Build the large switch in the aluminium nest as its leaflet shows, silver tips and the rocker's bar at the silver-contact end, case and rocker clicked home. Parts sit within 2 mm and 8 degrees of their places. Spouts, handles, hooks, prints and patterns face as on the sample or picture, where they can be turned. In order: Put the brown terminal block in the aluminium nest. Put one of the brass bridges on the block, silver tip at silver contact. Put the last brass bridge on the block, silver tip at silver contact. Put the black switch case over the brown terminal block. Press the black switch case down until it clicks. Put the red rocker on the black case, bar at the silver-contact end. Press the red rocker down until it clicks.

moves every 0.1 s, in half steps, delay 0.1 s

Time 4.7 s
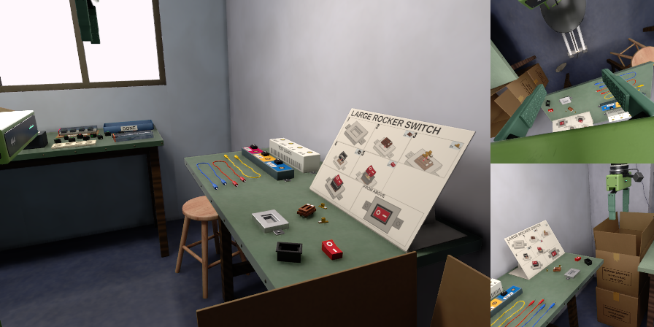C517 R404484469500600500476500597104e333332452

hold
B498500494
B491500480
B483500463
B477500449
B475499442
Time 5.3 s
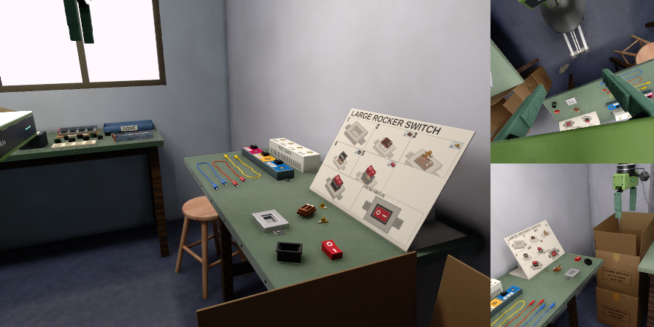C517 R400484457499600500486500599104e327332447

B476498444
B480498454
B487498471
B495499489
hold
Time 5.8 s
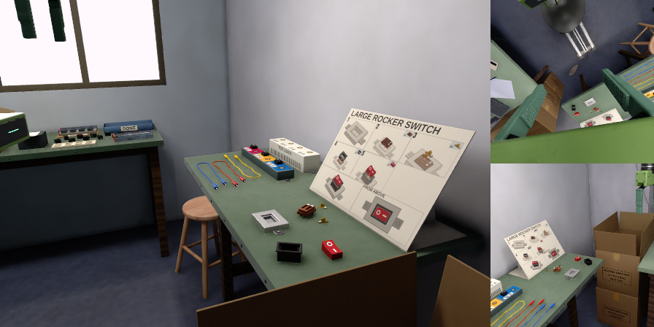C517 R392484439500600500500500600104e319332441

hold
hold
hold
hold
R513508502500498500460
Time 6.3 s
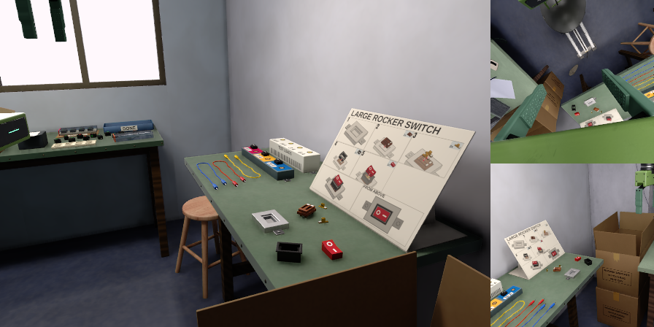C517 R393484440500600500500500600104e319332441

R530518504500496500460
R559532508500494500460
R579544512500492500460
R594554516500488500463
R601556516500486500500
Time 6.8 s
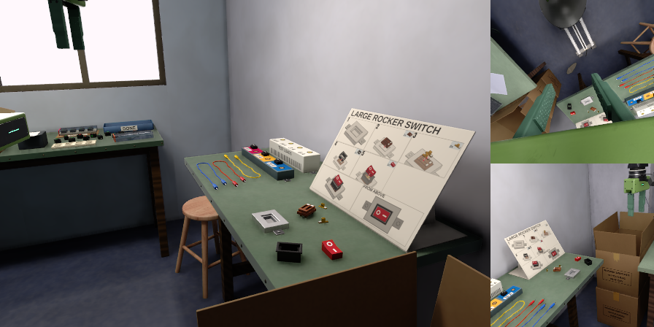C517 R410494443499600500493500600051e345335441

R603558516499484498500
R603560518499484498500
R605560517502482499500
R607560517502482499500
R606560515499482498500
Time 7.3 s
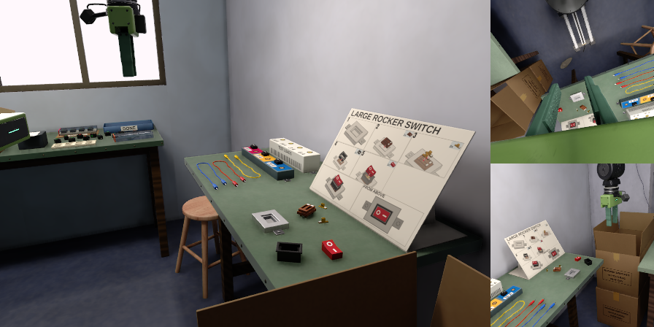C517 R439511447499600500477500597043e381347444

R605558517499480498500
R605558517501478498500
R607560517501480498500
R607560517499480498500
R607560517499480498500
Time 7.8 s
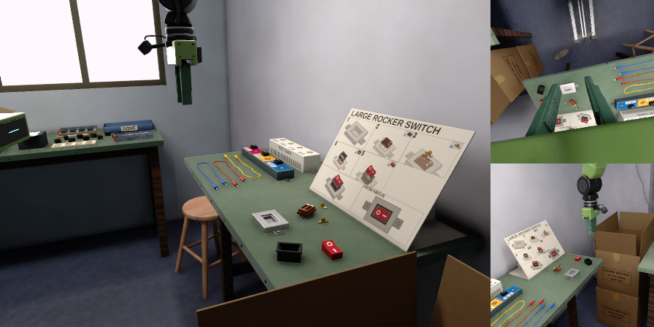C517 R465526452499600500460500592043e405361447

R607560517499480498500
R606560515499480498500
R604562515501480498500
R603564516501480498500
R603566516499480498500
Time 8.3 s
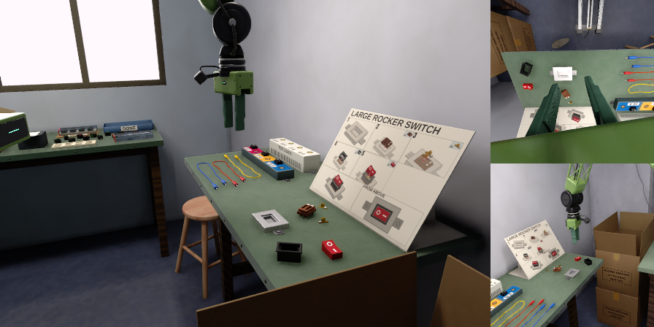C517 R497545457499600500442500581043e434385451

R601568516499482498500
R598572515500484500500
R596576516501484498500
R592582515501484498500
R587584514499486498500
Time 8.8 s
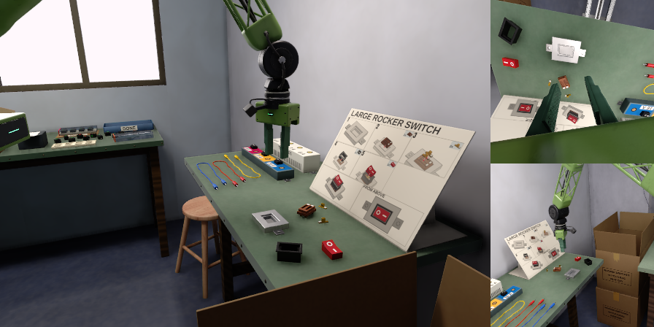C517 R523566461499600500430500571043e454411454

R579592512499490498500
R567596509501494498500
R549592504501496498500
R530580504
R513556502
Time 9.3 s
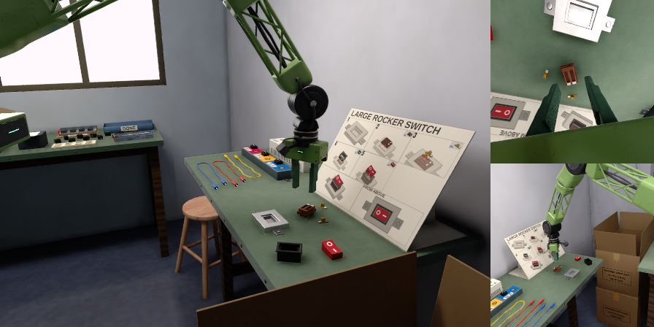C517 R539591463500600500425500567043e467437456

R506534500
R502516499
hold
hold
hold
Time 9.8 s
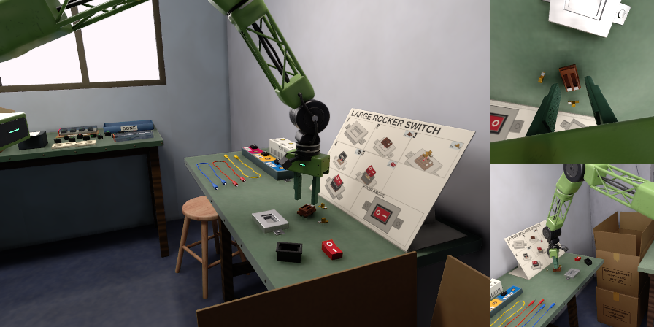C517 R540595464500600500425500567043e469441457

hold
R501506496
R502514493
R503522495
R502524499
R501520502
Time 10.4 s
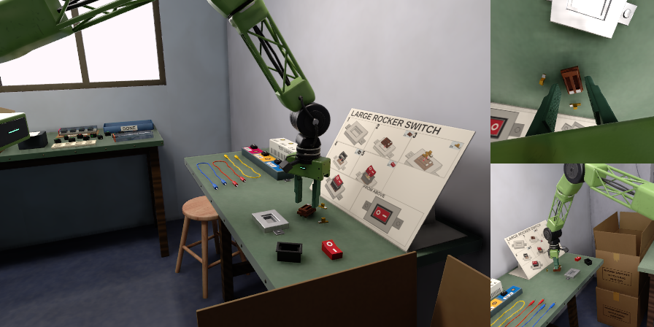C517 R540599463500600500426500567043e470444456

R500514500
R500506500
R500502500
hold
hold
R500500500500500500460
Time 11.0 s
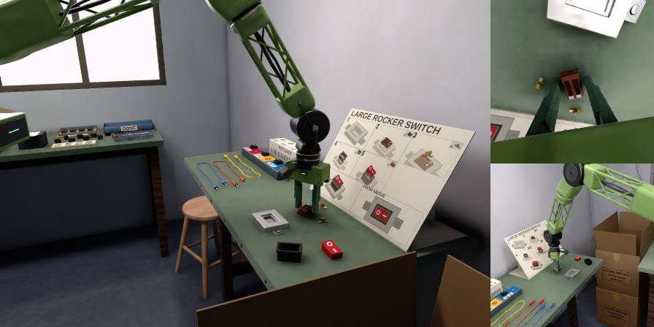C517 R540602463500600500425500567043e471446456

R500500500500500500460
R500500500500500500460
R500500500500500500468
hold
hold
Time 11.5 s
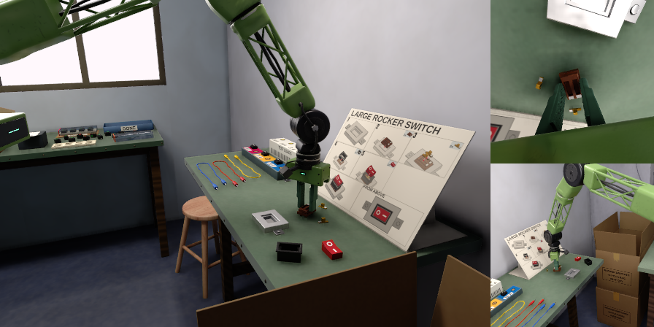C517 R540602463500600500425500567026e471446456

hold
hold
hold
hold
R500488500500508500500
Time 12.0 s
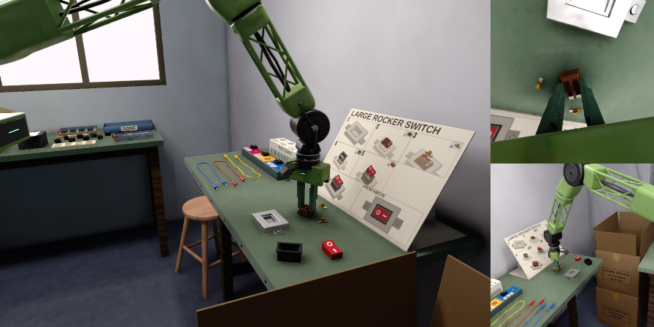C517 R540602463500600500426500567025e471446456

R498478499500518500500
R488468495500536500500
R479466492500558500500
R472470489500572500500
R465478487501578502500
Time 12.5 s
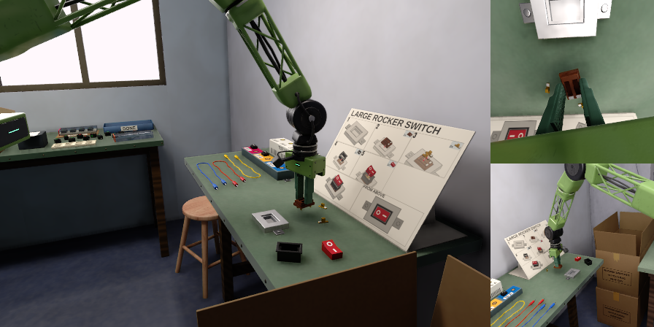C517 R537594461501600500453500588025e469439456

R463488486501582502500
R462492484500582500500
R462498484500582500500
R463500486501582502500
R463498486501582502500
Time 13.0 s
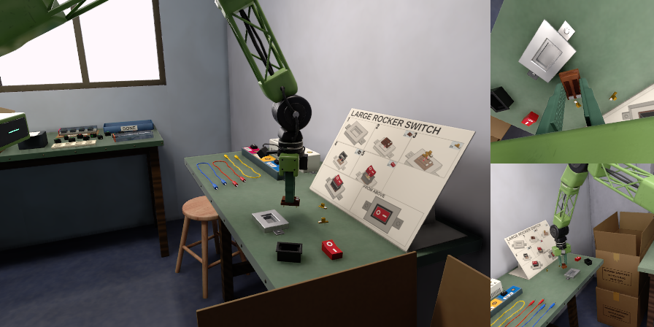C517 R525592457500600500537500593025e465430453

R462500484500582500500
R460504483498578501500
R462506484499572502500
R465508487501560502500
R472510489500546500500
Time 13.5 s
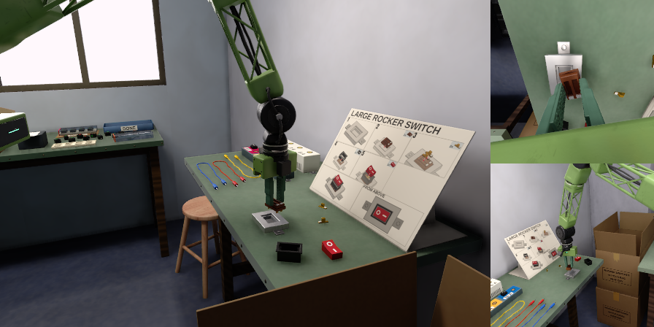C517 R515593453499600500588501547025e463427450

R484514494500528500500
R495514497500512500500
R500510500500504500500
hold
R498500501
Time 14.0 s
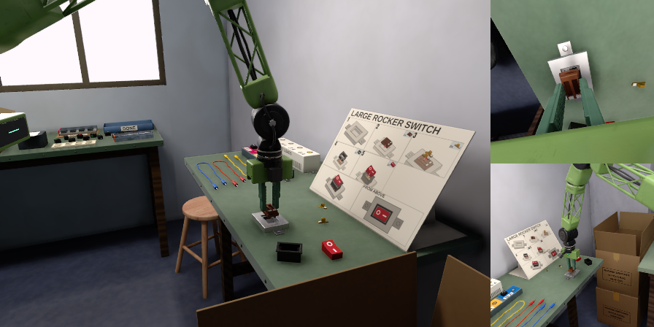C517 R513596452500600500594500534025e464428449

hold
R500500500
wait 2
R502502499
R504506501
R502512501
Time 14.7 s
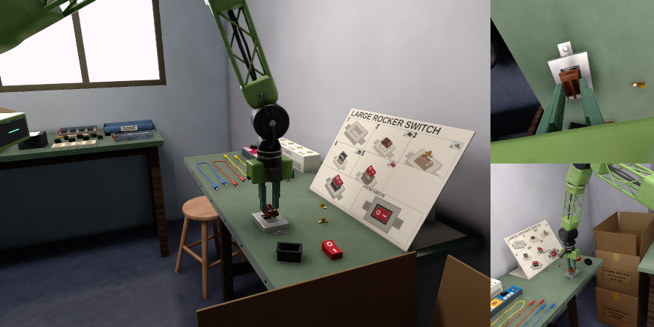C517 R513596452500600500594500535025e464428449

R500516500
R500516500
R502516499
R500512500
R500510500
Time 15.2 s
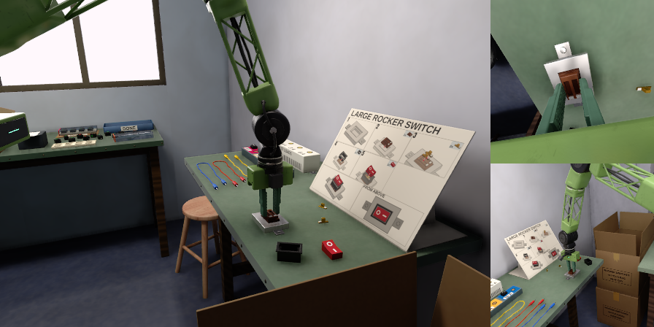C517 R513600452499600500594501535025e466432450

hold
hold
hold
R500500500
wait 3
R500500500500500500511
hold
hold
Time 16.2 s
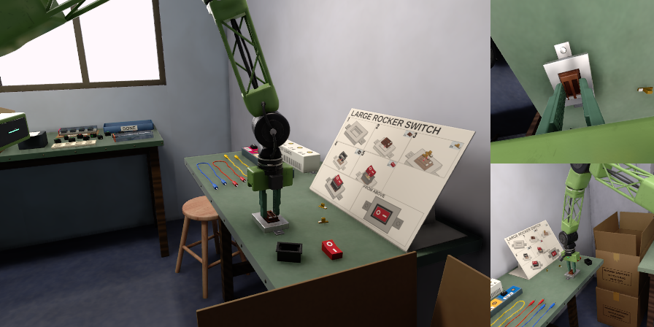C517 R513601452499600500594501535033e466432450

hold
hold
hold
R500490500
R504480501
R518474499500502500500
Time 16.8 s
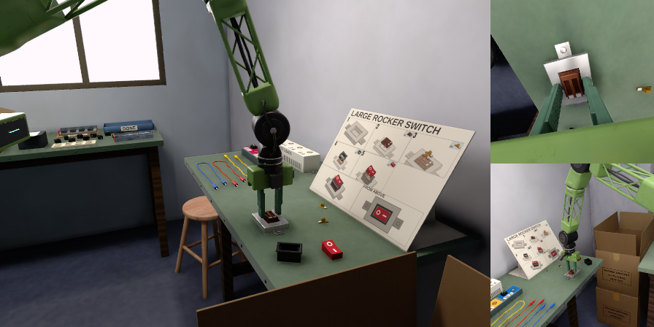C517 R514599452500600500594500535037e465431450

R537474498500506500500
R565480495500510500500
R592488494500514500500
R604498492500516500500
R602502493499516498500
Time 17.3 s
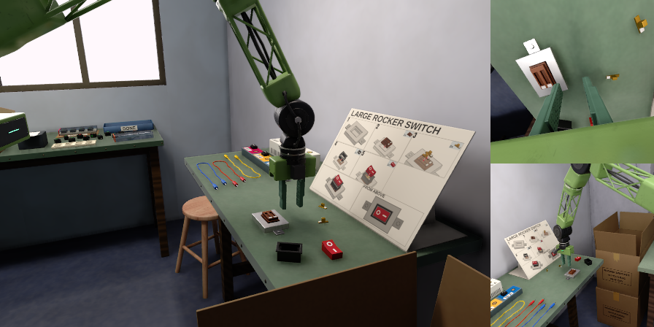C517 R533594451499600500597501525037e468436448

R588508493499512498500
R571512494500510500500
R544516495
R520518498499502498500
R506510500
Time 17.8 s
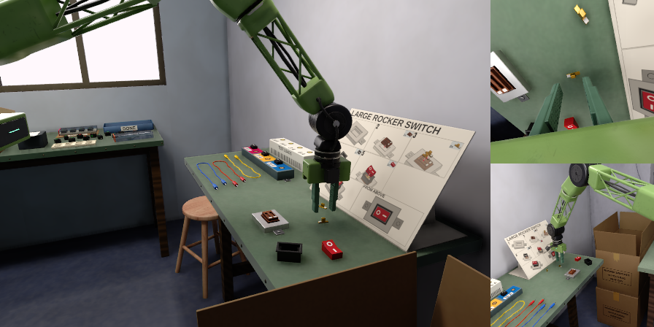C517 R549597450499600500599501517037e472447447

hold
hold
hold
hold
R499510498500496500483
R499520498500494500500
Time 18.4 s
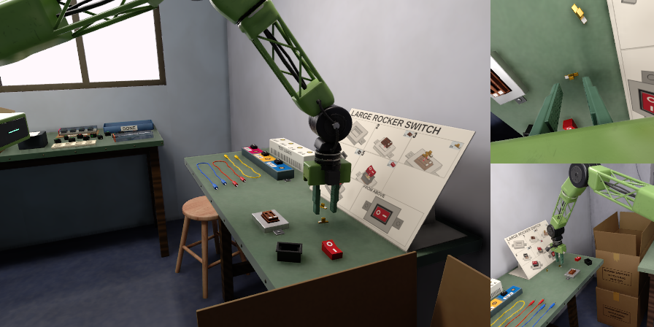C517 R550598450500600500598500517037e473449447

R500526500
R500526500
R500522500
R500516500
R500508500
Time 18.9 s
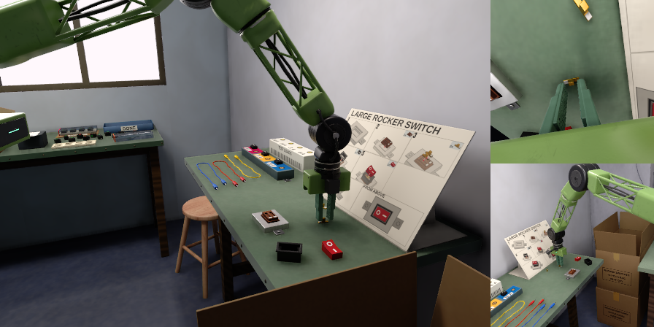C517 R550605449500600500598500520020e474454447

hold
hold
hold
R500500500500498500481
hold
hold
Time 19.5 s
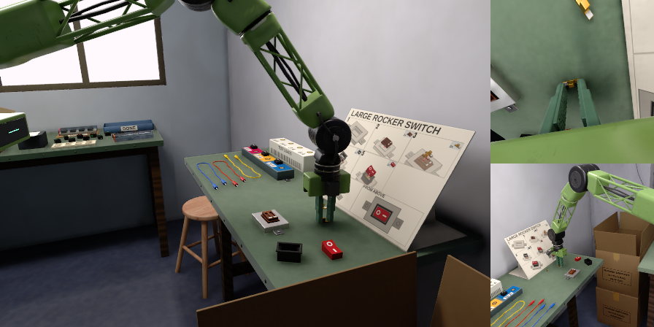C517 R550605449500600500598500520015e474454447

hold
hold
hold
hold
hold
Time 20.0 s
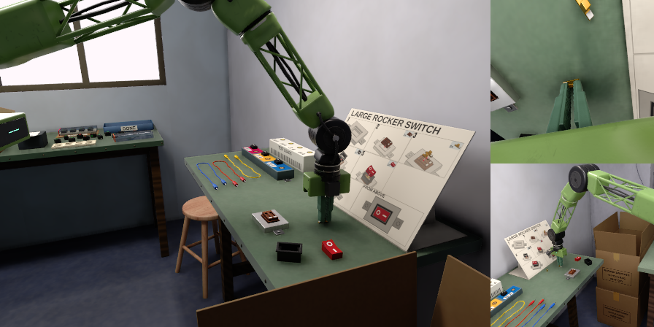C517 R550605449500600500598500520007e474454447

hold
hold
R498488501500496500500
R496474499500486500500
R485458500500464500500
R471450502500444500500
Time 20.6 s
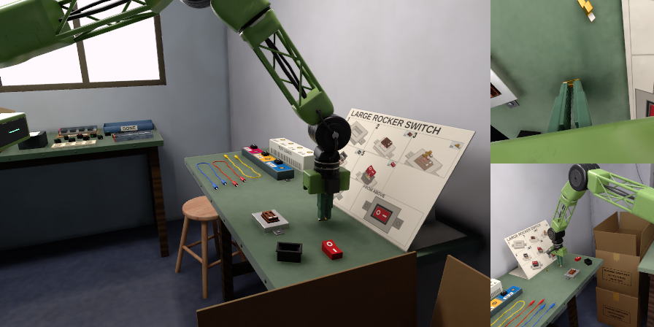C517 R549602449500600499597500525007e474452447

R457454504500430500500
R447468503501422502500
R441484505501420502500
R441490505501420502500
R443496504500420500500
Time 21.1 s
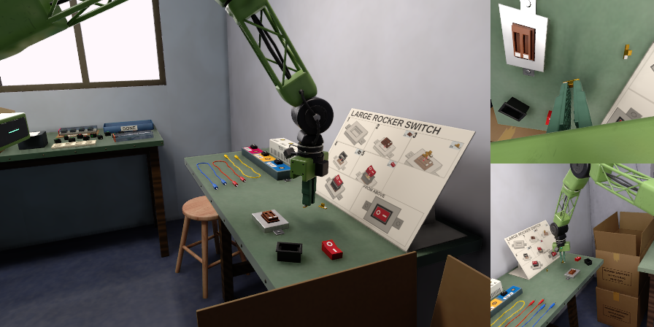C517 R535592450500600500554500584007e467435448

R443500504500422500500
R438504503501424502500
R438504503501426502500
R445508504500438500500
R454512505498452501500
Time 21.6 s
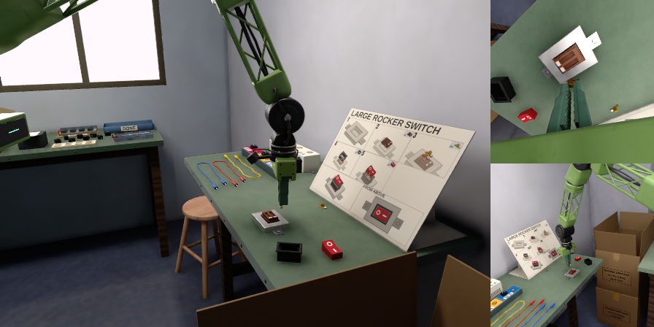C517 R519593451500600500485500599007e464428449

R470516503498470501500
R488516501500486500500
R498512501
hold
hold
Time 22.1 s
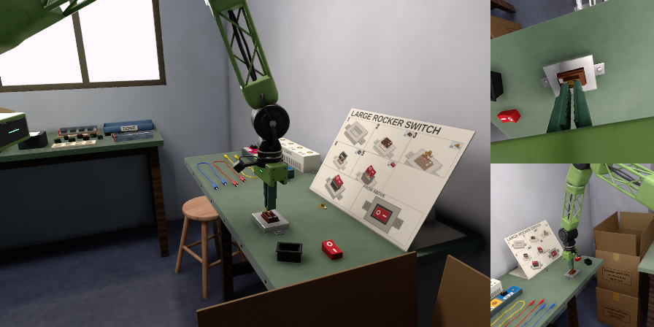C517 R514596452500600500466500594007e464428449

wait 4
R499502498
R498506499
R498512499
R500514500
R500512500
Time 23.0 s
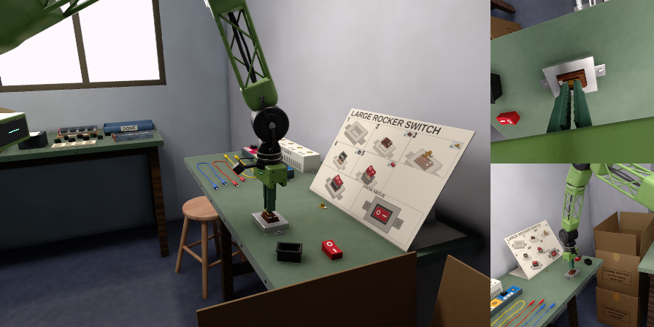C517 R513598452500600500466500594007e465430449

R500508500
R500504500
hold
hold
R500502500500500500510
R500502500500500500507
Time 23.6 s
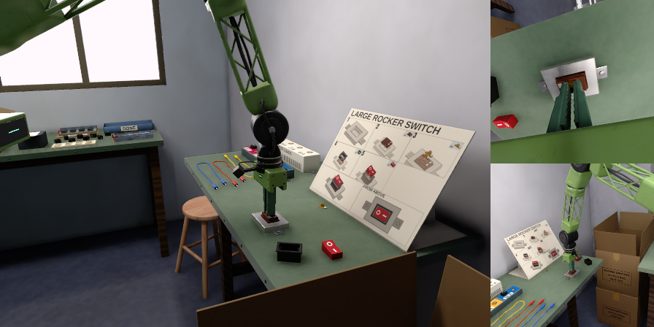C517 R513600452500600500466500594007e465431449

hold
hold
hold
hold
hold
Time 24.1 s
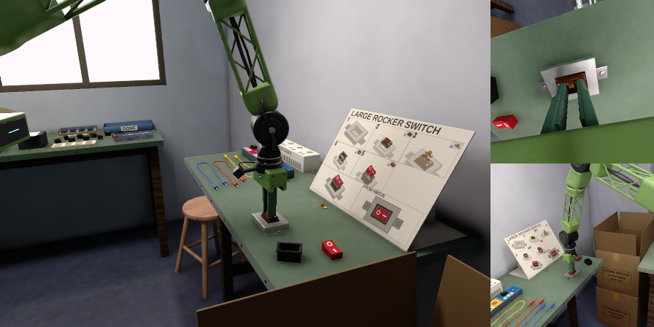C517 R513600452500600500466500594015e466431449

hold
hold
R500488500
R502476501
R515470510500496500500
R535474519500492500500
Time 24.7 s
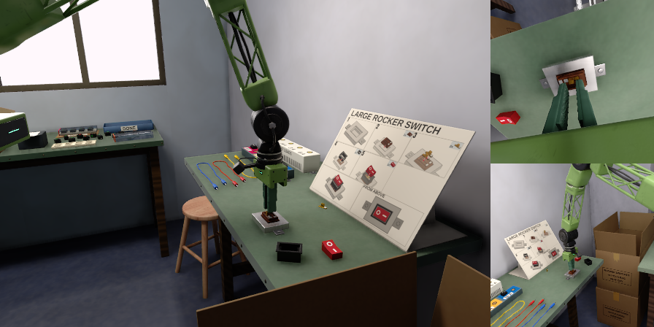C517 R514596452501600500466500594015e464429449

R560482535500486500500
R581488547500482500500
R590496553500478500500
R592498552500476500500
R592502552500478500500
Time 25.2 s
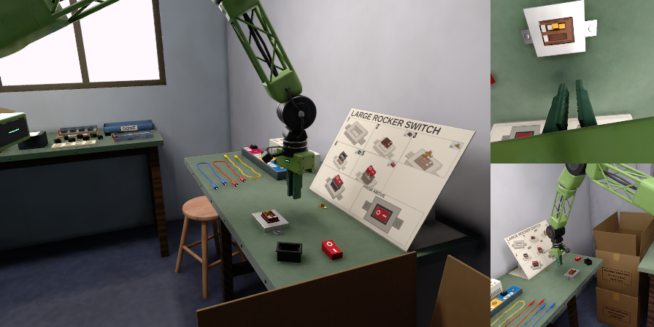C517 R536592465500600500449500586015e467437458

R590508551500478500500
R577514544500482500500
R561518536501488498500
R535522521501492498500
R515522508
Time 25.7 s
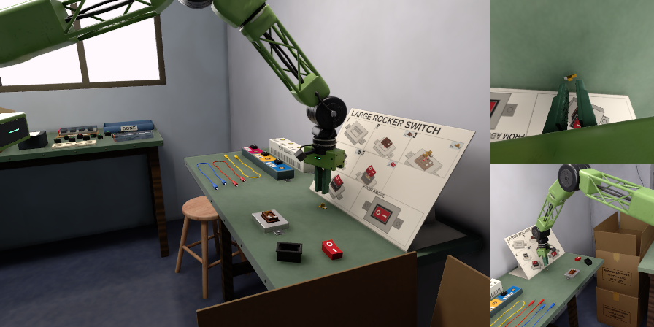C517 R554596476499600500436500577015e472453464

R504512501
R500504500
hold
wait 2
R501510498500500500505
R503520495
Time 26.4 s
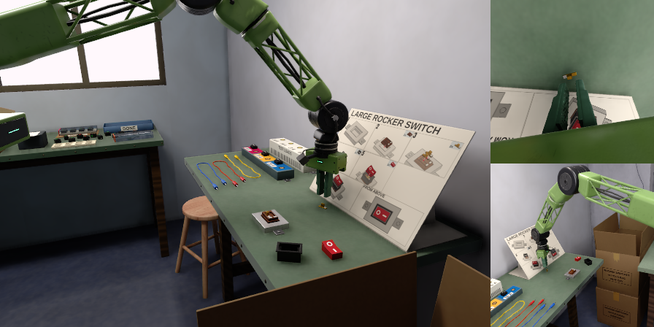C517 R555599476500600500436500577018e473455464

R503526495
R502526499
R502522499
R500516500
R500508500
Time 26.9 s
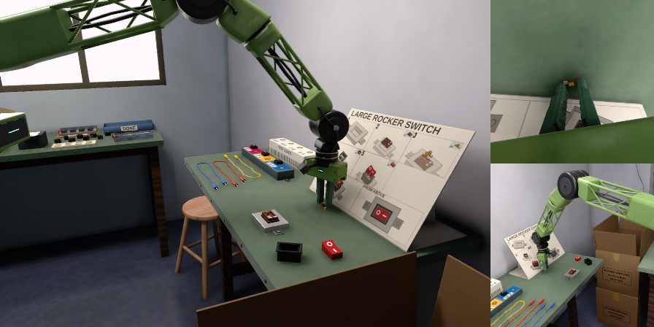C517 R556605475500600500436500577020e474459464

hold
hold
hold
R500500500500500500481
hold
hold
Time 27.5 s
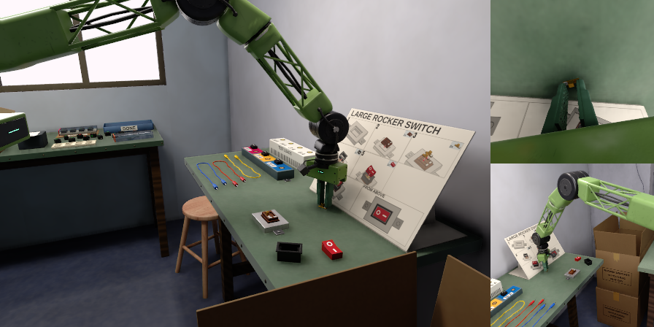C517 R556605475500600500436500577011e475460464

hold
hold
hold
hold
hold
